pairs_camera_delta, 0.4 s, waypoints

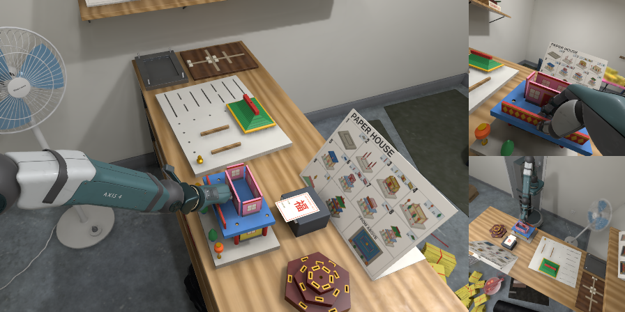R -53 124 969, -5 34 94, 97 -20 12, 3, tips 15 38 125, 24 54 126, 7 56 125. Base. Camera 928, 1 -70 -72

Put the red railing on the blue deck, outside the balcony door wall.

position x=-1 y=+0 z=+0 rotation rx=+0.2 ry=-0.4 rz=-0.6 grip=+3 thumb thumb_x=+0 thumb_y=-2 thumb_z=+0 index index_x=+0 index_y=+3 index_z=+0 middle middle_x=+0 middle_y=+2 middle_z=+0 | base forward=+0 left=+0 turn_left=+0.0
